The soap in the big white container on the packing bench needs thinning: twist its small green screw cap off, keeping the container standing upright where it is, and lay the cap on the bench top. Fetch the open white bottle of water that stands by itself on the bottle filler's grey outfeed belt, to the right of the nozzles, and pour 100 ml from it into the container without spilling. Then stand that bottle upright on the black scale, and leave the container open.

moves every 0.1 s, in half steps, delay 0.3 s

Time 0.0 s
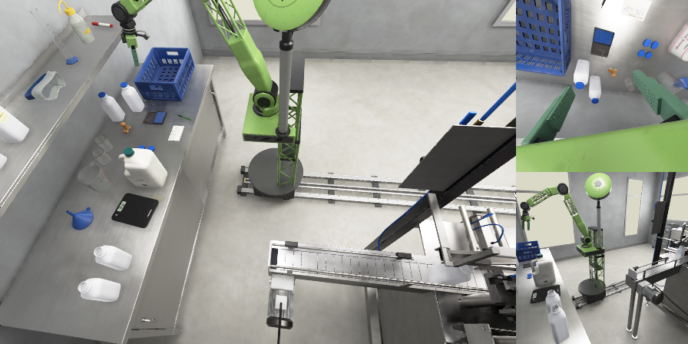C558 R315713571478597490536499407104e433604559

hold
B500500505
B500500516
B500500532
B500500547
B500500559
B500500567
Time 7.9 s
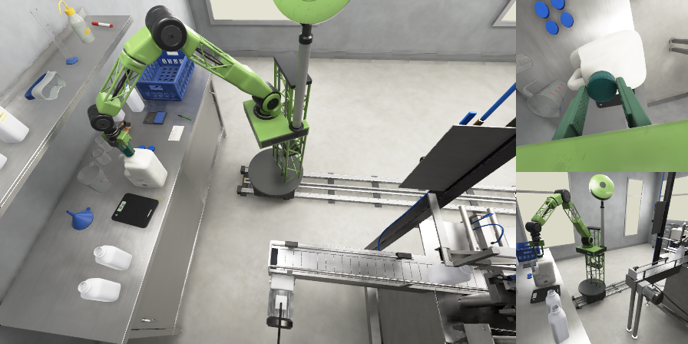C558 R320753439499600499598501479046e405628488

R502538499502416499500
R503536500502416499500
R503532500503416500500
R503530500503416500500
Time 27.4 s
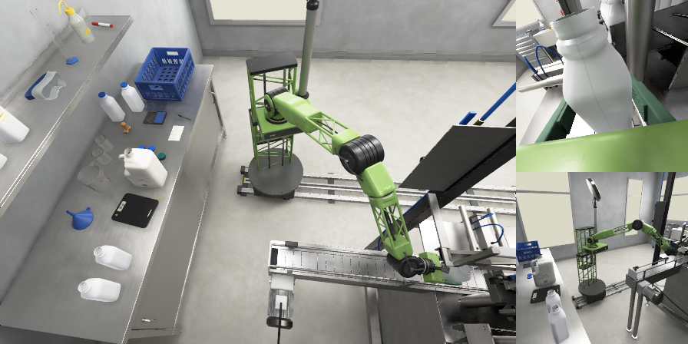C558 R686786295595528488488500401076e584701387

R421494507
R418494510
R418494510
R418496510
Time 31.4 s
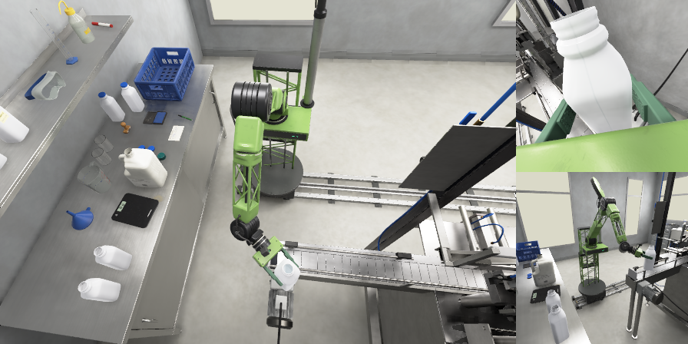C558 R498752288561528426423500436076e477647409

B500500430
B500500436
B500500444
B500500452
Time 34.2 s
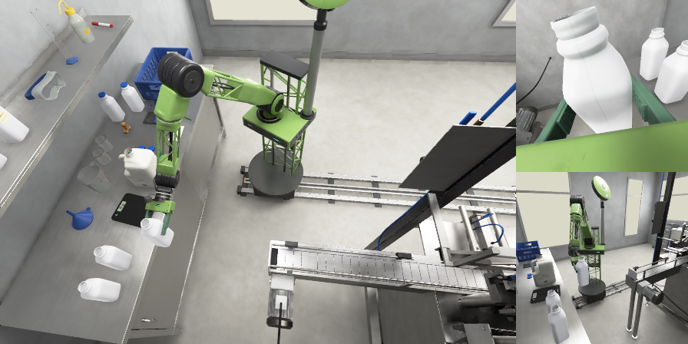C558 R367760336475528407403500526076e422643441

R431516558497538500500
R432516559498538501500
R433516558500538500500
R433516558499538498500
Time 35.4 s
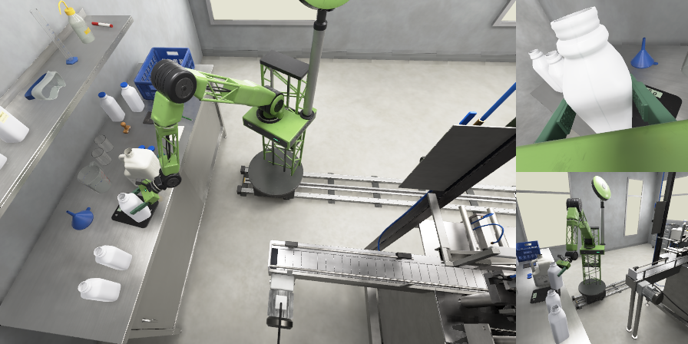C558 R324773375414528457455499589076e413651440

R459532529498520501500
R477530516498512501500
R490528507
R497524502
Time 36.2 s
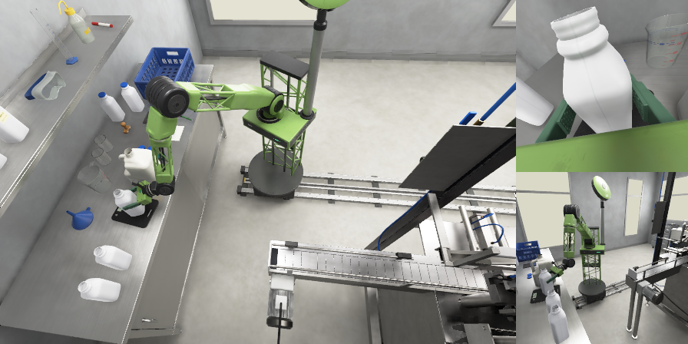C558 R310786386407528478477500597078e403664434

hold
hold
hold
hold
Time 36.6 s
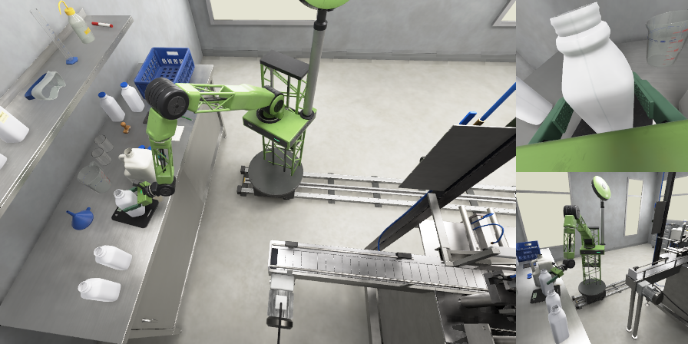C558 R310787386407528478477500597088e403664434

hold
hold
hold
hold
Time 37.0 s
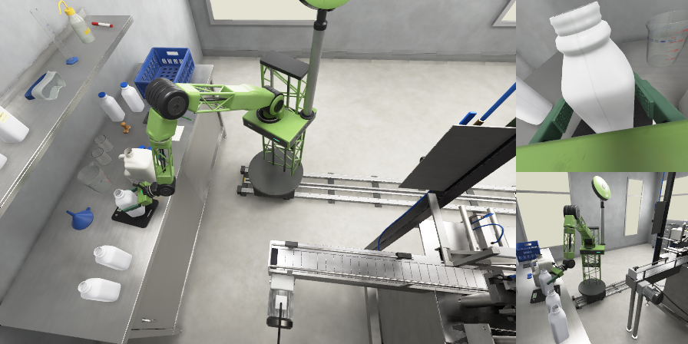C558 R310787386407528478477500597088e403664434

R500500500500500500484
hold
hold
hold
hold
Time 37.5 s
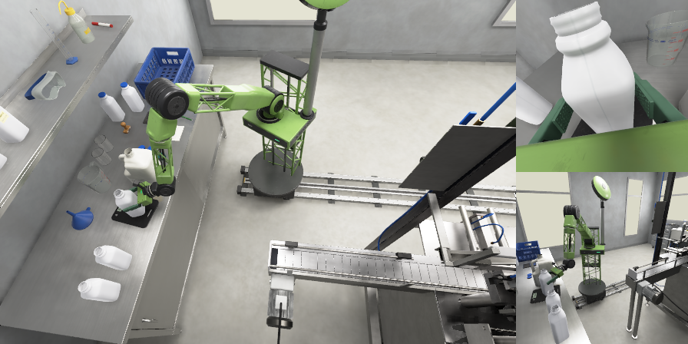C558 R310787386407528478477500597082e403664434

hold
R500494500
R500486500500500500494
R500466500
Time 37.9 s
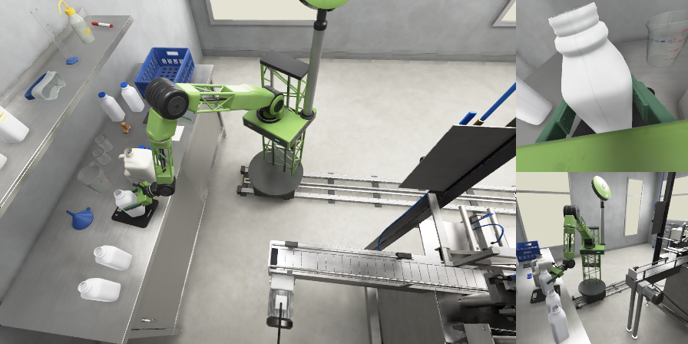C558 R310787386407528478477500597076e403664434

R501444502498502501500
R503426508493506500500
R506412515482510498500
R509406523473514497500
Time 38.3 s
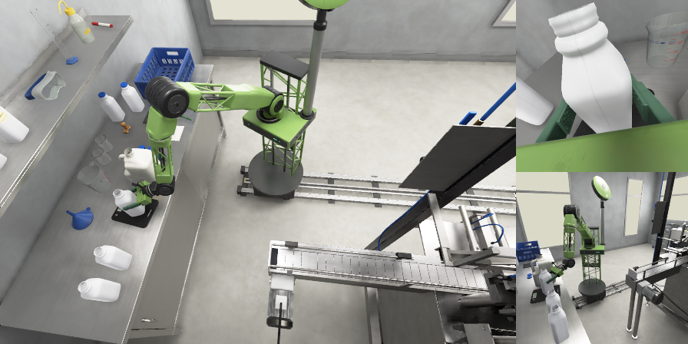C558 R310783386407529478477500597075e406659437

R510410527469516498500
R507426530467518499500
R504440536466518497500
R502454540466516497500
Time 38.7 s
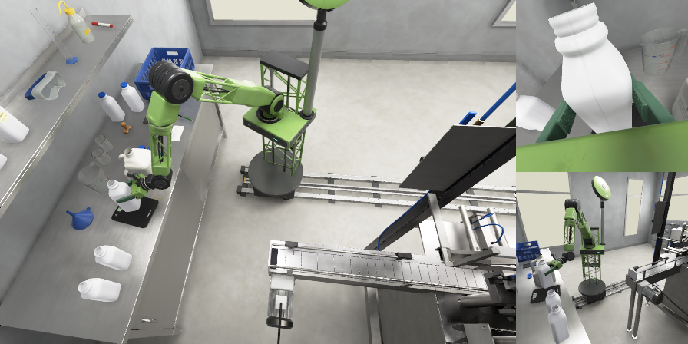C558 R312765389406528482485514598075e414646444

R503462545466514500500
R500476544464512501500
R498482548464512501500
R498486551464514501500
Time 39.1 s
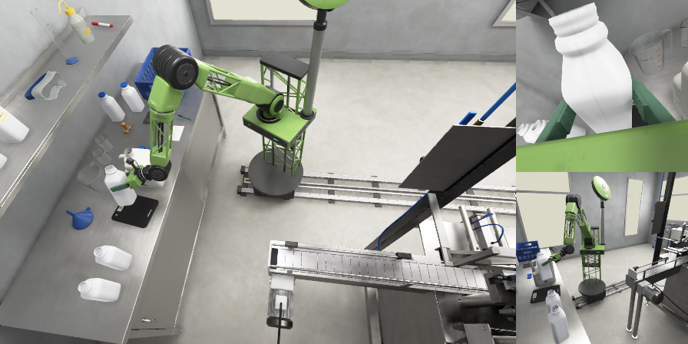C558 R313753397404526487498539592075e418639451

R498490551464514501500
R499492543465510503500
R499490533466508505500
R499492523468506503500
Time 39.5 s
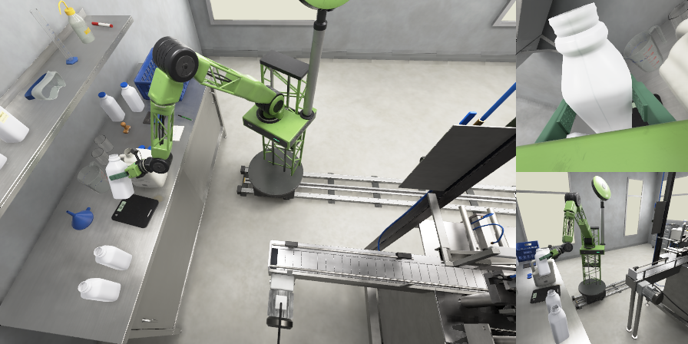C558 R312750408403522490505562578075e417637455

R498494511470502502500
R499496506472500503500
R501496502476500505500
R502496499478500504500
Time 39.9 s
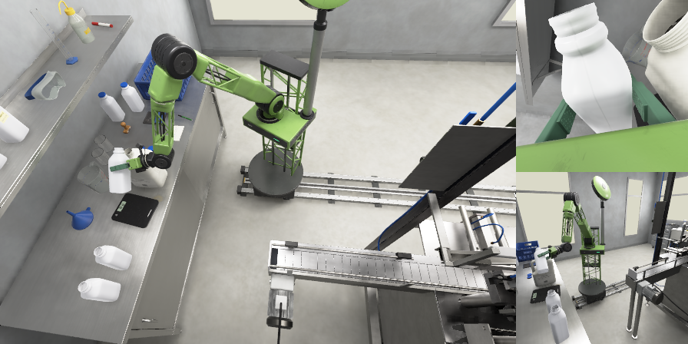C558 R312749414402517490508579561076e415636458

R502496499480500502500
R500496500482500503500
R500498500487500502500
R500498500491500501500
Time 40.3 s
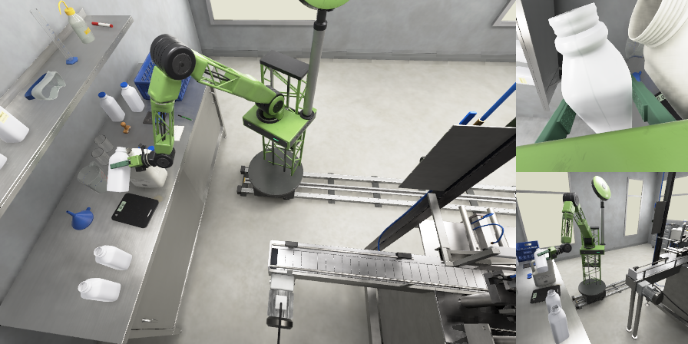C558 R312748414402513487506588546076e414637457

hold
hold
hold
hold
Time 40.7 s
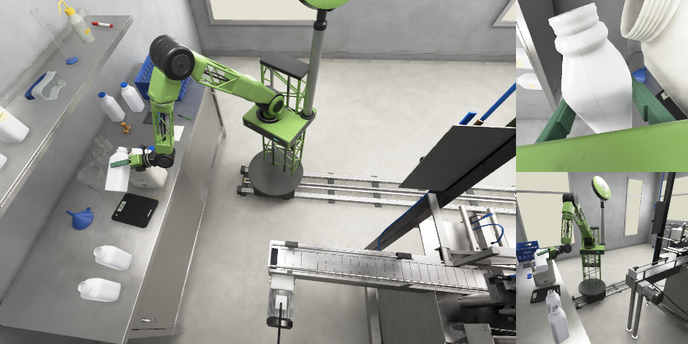C558 R312748414402512486505592540076e414638457

hold
R502492499492500503500
R503490498488502504500
R503492498485502503500
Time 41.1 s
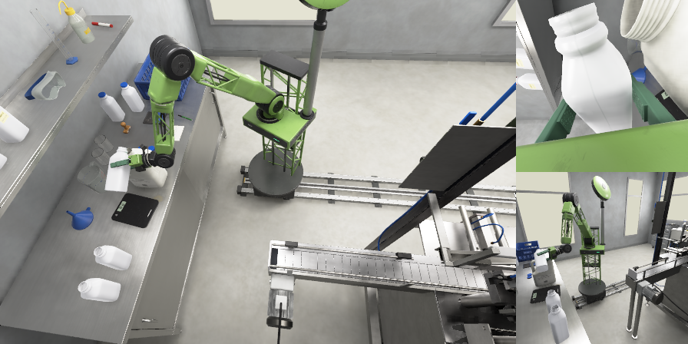C558 R312748414402512486505592540075e414638457

R502494496482500503500
R499490496481500504500
R499488496478500504500
R499488496482500503500
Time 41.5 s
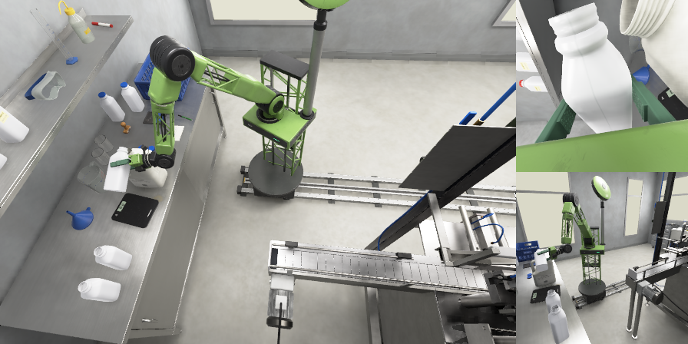C558 R313747414401509486504595532076e414638457

R499488496485500503500
R499490496490500503500
R500494497491500501500
hold
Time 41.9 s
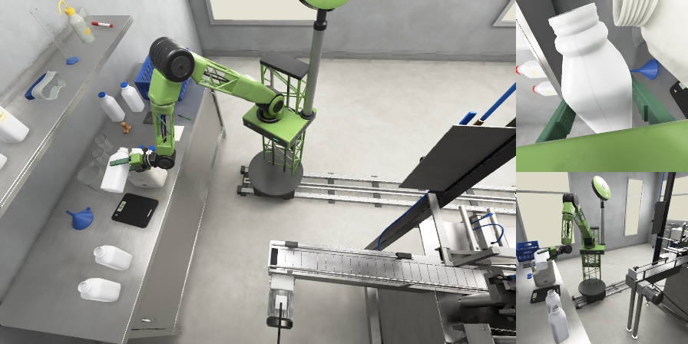C558 R312745413401505485502598520076e413639456

hold
R500496500
R500494500497500502500
hold
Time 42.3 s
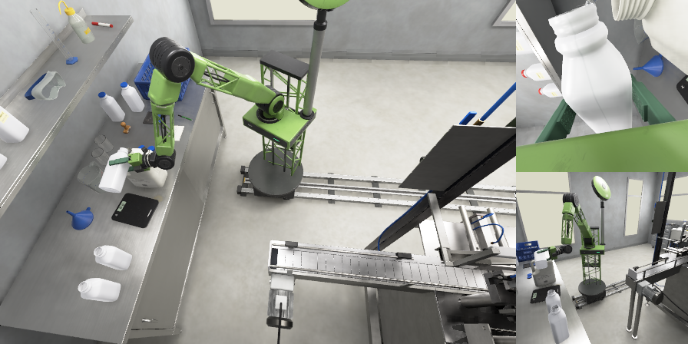C558 R312745412401504485502599515076e413639456

hold
hold
R501496502497500500500
hold
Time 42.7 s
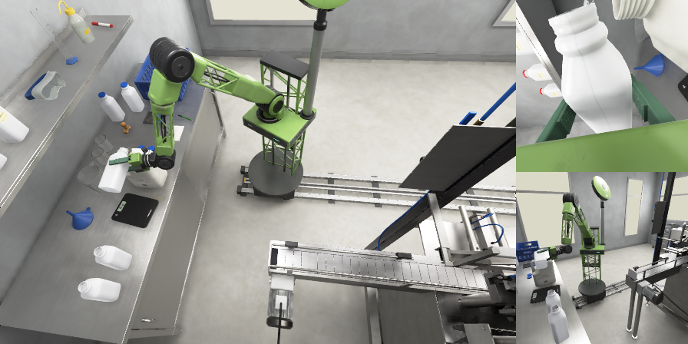C558 R312745412401503485501599515076e413639456

hold
R500498500497500502500
hold
hold
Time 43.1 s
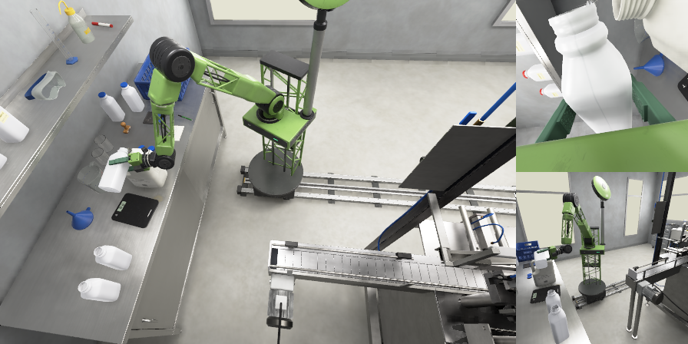C558 R312744412401504485502599514075e414638456

R502496499
hold
R500496500
R500496500496500501500
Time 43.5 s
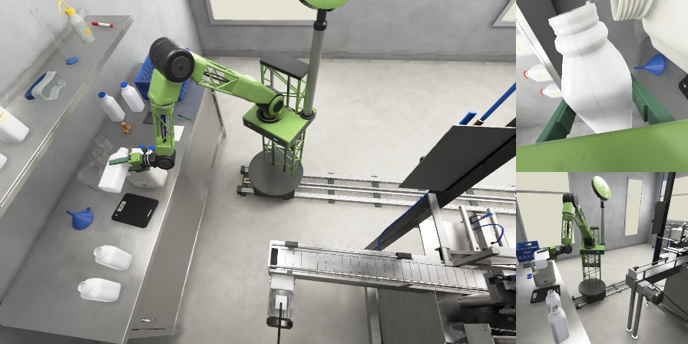C558 R312744412401503485501599514075e413639456

R500496500497500500500
R500500503503500500500
R500506507510500500500
R501512509519500499500
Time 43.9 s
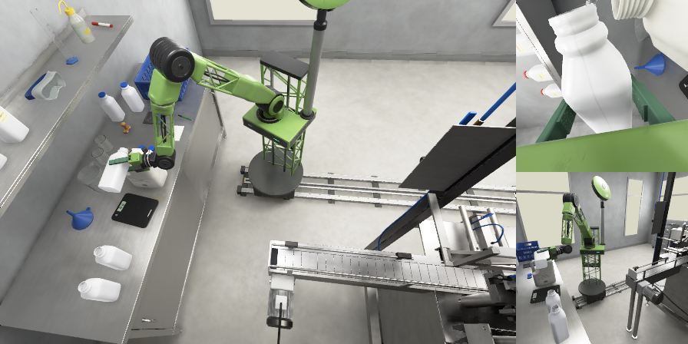C558 R312744412401503485501599513075e414638456

R503512508523500498500
R502508506529500499500
R501506504532500497500
R501502504532500497500
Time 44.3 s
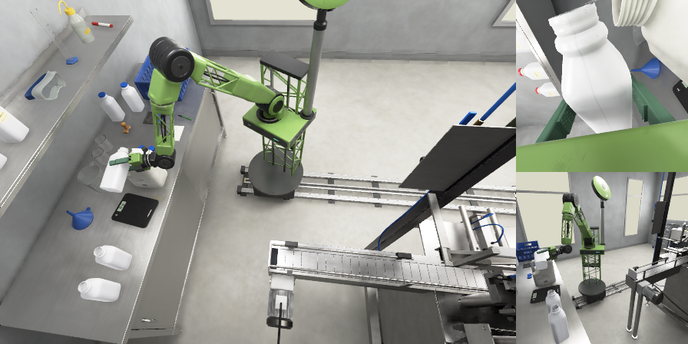C558 R312746413401506485503597524075e413638456

R502498503530500498500
R501498502522500499500
R500498497513500498500
hold
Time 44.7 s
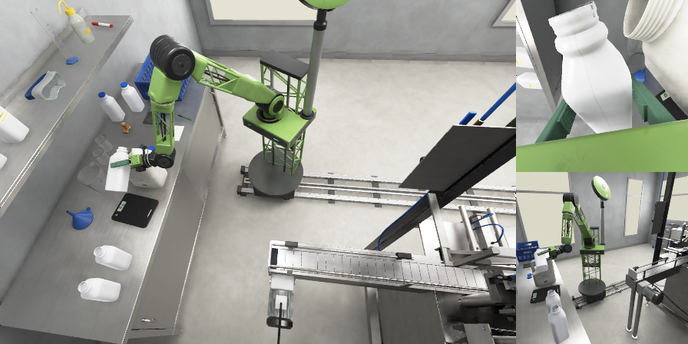C558 R313748415402513488506588547075e415637457

R500496500
hold
hold
R502498499501500502500
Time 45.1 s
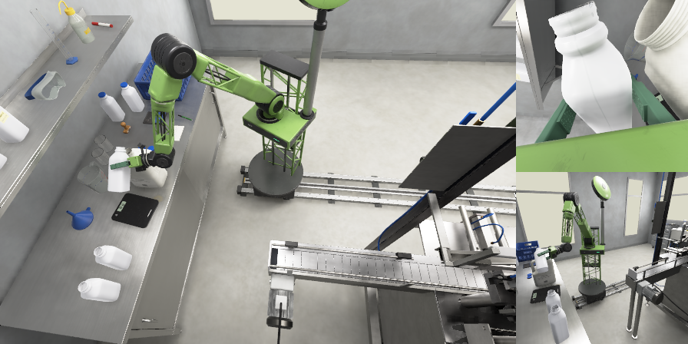C558 R313748414402516489507583556075e416636457

R500498497506500501500
R499498491514500499500
R499498486522500499500
R501502477526498498500
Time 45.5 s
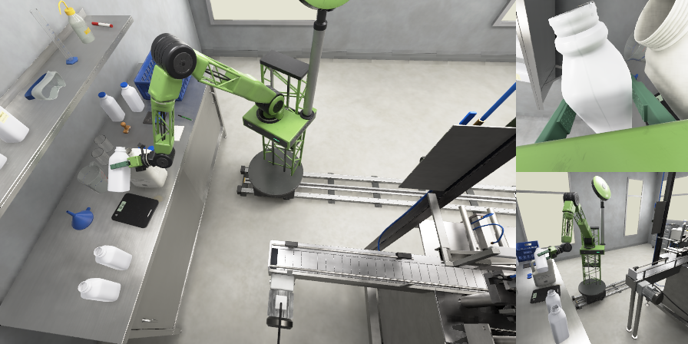C558 R313748414402516490507582557075e416636457

R501506470530496498500
R500506463533494498500
R501508457533492498500
R500510456532492499500
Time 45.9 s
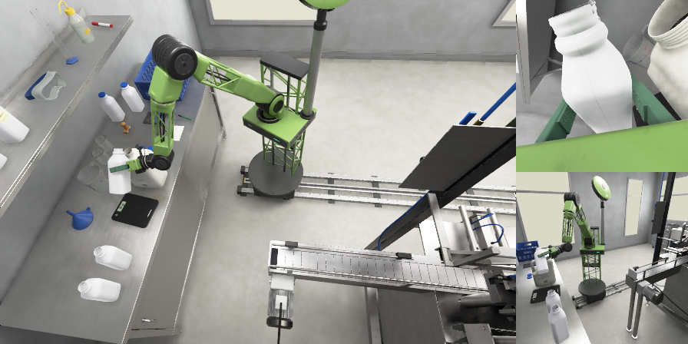C558 R312749410402519492508570571075e417637455

R501512457532492499500
R501518457533492498500
R500524458534492500500
R496538461533490501500
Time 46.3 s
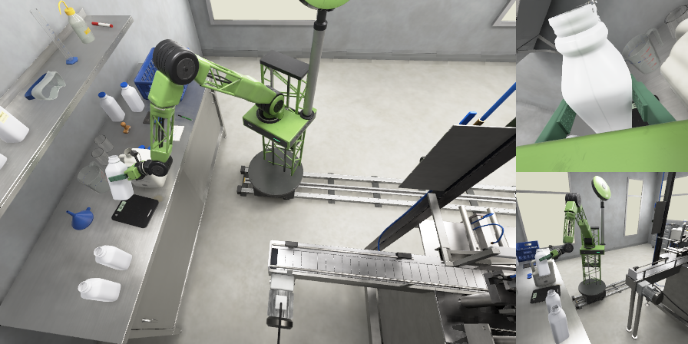C558 R312752402403523493505548587075e418640450

R495552462533490501500
R494568465533488501500
R494586467531488502500
R492590476526490501500
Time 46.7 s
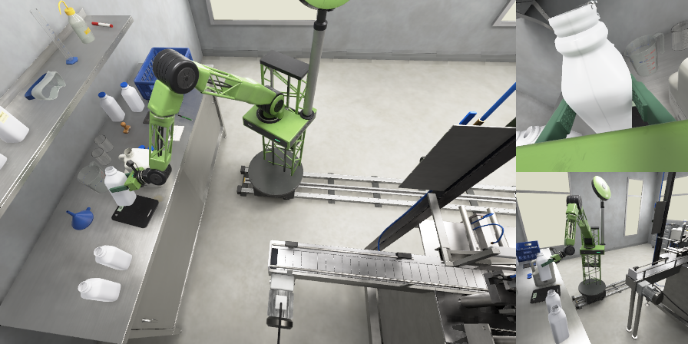C558 R311759393404526493500524597075e415647442

R495580484518492502500
R500560493
R500544497
R500530500500500500500
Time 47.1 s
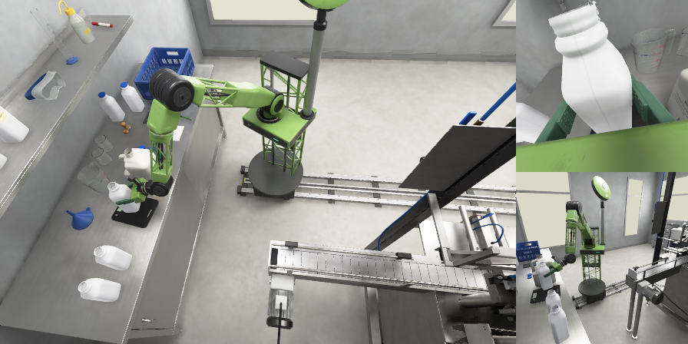C558 R310777386404528492492503600075e408660433

R500520503502500499521
R501510502
hold
R500502500
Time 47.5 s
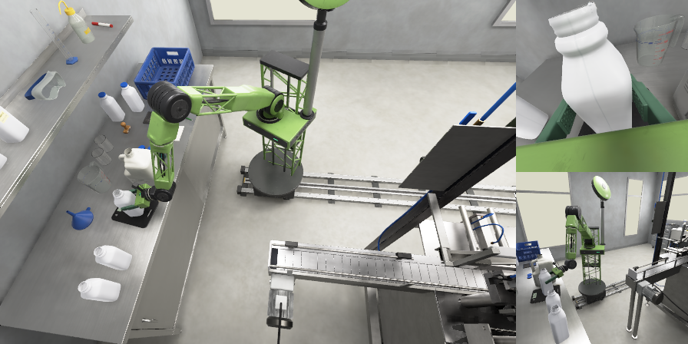C558 R309786386404528491491500600075e405666430

hold
hold
hold
R513500501
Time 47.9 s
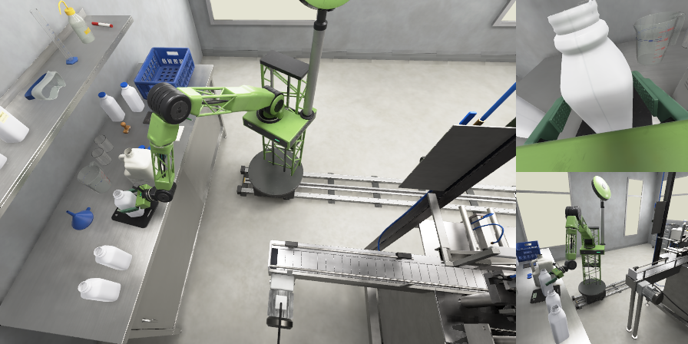C558 R309787386404528491491500600096e405666430

R528498502500500500505
R554492506
R573488509500500500507
R590478509
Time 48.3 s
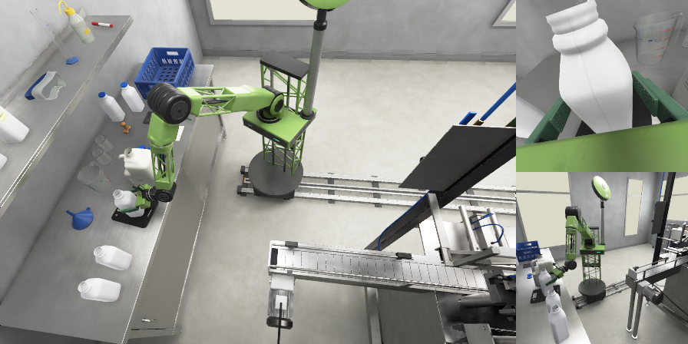C558 R311787386404528491491500600096e407665429

R595470508
R589462510
R575460508
R554470506
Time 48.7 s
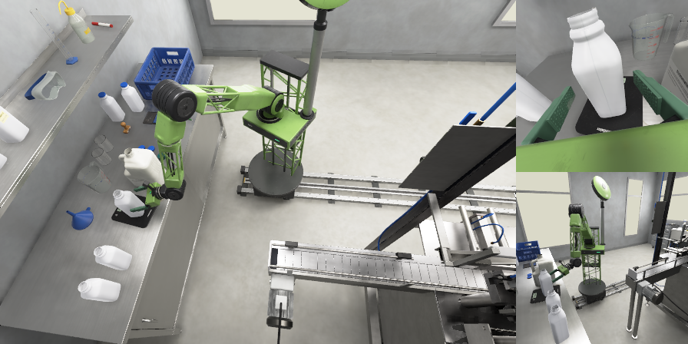C558 R328784388404528491490500600104e418658428

R531482502
R513492501
hold
R500498500
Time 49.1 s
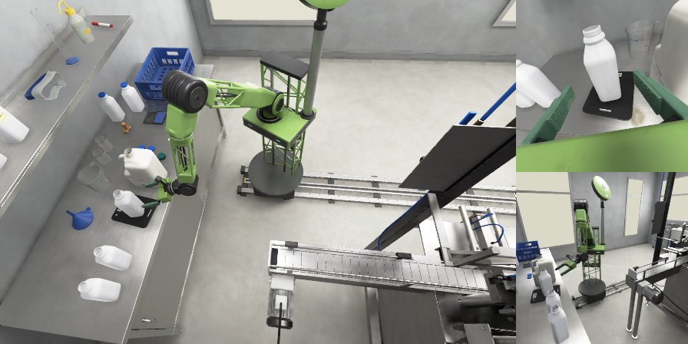C558 R342777389404528491490500600104e427651428

hold
hold
hold
hold
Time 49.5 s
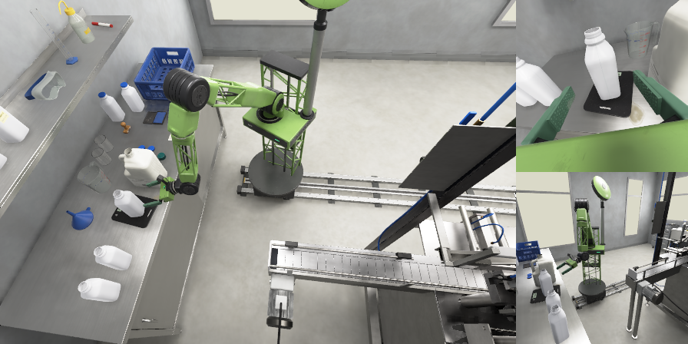C558 R343776389404528491491500600104e427650429

hold
hold
hold
hold
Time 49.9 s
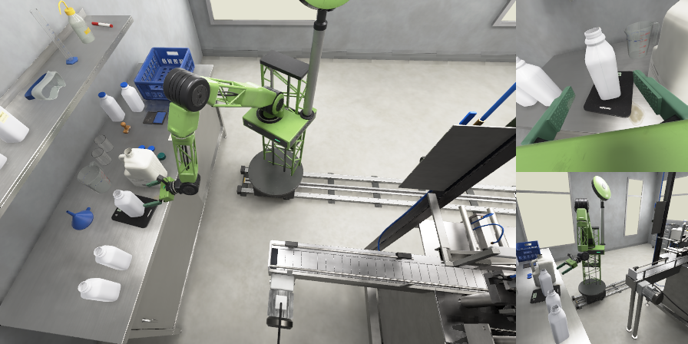C558 R343776389404528491491500600104e427650429

hold
hold
hold
hold
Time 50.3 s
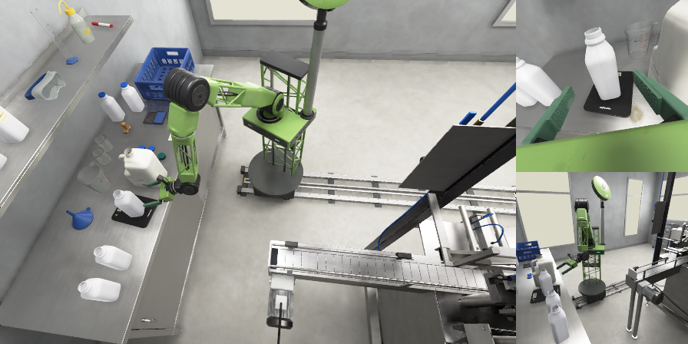C558 R343776389404528491491500600104e427650429

hold
hold
hold
hold
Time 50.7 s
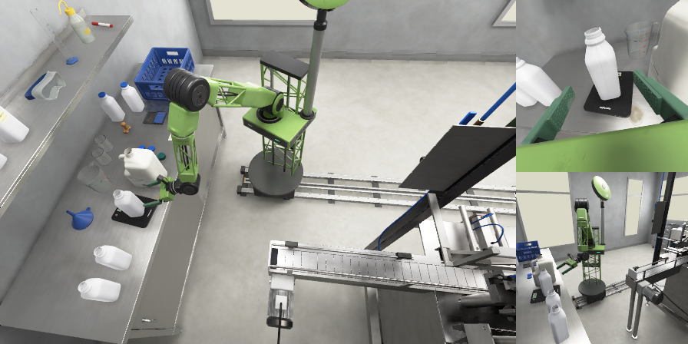C558 R343776389404528491491500600104e427650429

hold
hold
hold
hold
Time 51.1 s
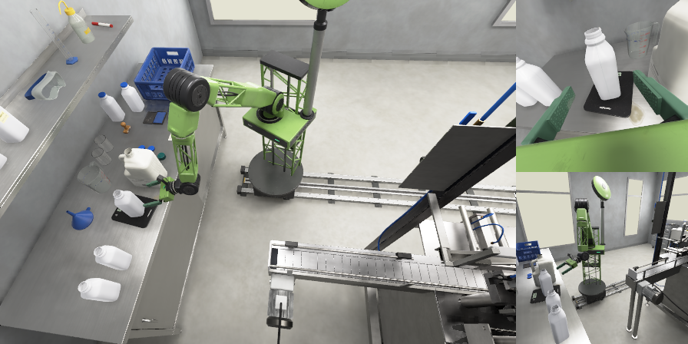C558 R343776389404528491491500600104e427650429

done
